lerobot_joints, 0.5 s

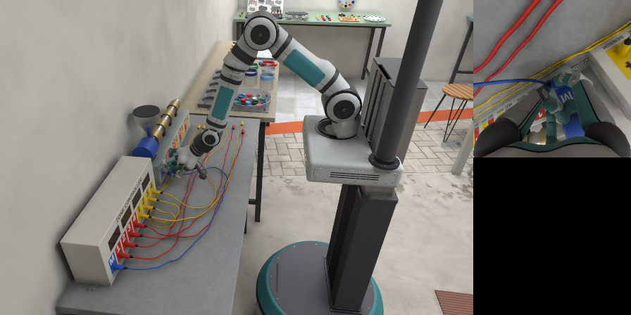R joints -2 45 117 4 -24 -2, 666 10 45, 66 -1 -75, 75 -2 66, 38, tips 0 28 100, 14 -1 145, 16 22 107, -17 21 107, -12 0 144. Torso joints 736. Base. Camera 290 1096 872, 9 -82 -56, -99 -11 0
{"j1.pos": -1.6, "j2.pos": 44.7, "j3.pos": 117.3, "j4.pos": 4.4, "j5.pos": -23.8, "j6.pos": -2.0, "grip.pos": 24, "thumb_x.pos": 0.0, "thumb_y.pos": 28.0, "thumb_z.pos": 99.6, "index_x.pos": 13.6, "index_y.pos": -1.3, "index_z.pos": 145.1, "middle_x.pos": 15.7, "middle_y.pos": 21.6, "middle_z.pos": 107.3, "ring_x.pos": -16.7, "ring_y.pos": 20.8, "ring_z.pos": 107.4, "little_x.pos": -12.2, "little_y.pos": -0.3, "little_z.pos": 144.3, "t1.pos": 736.2, "forward.pos": 0.0, "left.pos": 0.0, "turn_left.pos": 0.0}

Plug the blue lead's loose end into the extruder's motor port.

{"j1.pos": -1.6, "j2.pos": 45.0, "j3.pos": 116.1, "j4.pos": 4.8, "j5.pos": -22.8, "j6.pos": -2.2, "grip.pos": 24, "thumb_x.pos": 0.0, "thumb_y.pos": 27.8, "thumb_z.pos": 100.2, "index_x.pos": -4.4, "index_y.pos": 0.6, "index_z.pos": 134.2, "middle_x.pos": 16.0, "middle_y.pos": 21.4, "middle_z.pos": 107.8, "ring_x.pos": -16.3, "ring_y.pos": 21.5, "ring_z.pos": 107.9, "little_x.pos": 5.5, "little_y.pos": 0.5, "little_z.pos": 133.0, "t1.pos": 736.2, "forward.pos": 0.1, "left.pos": 0.1, "turn_left.pos": 0.0}
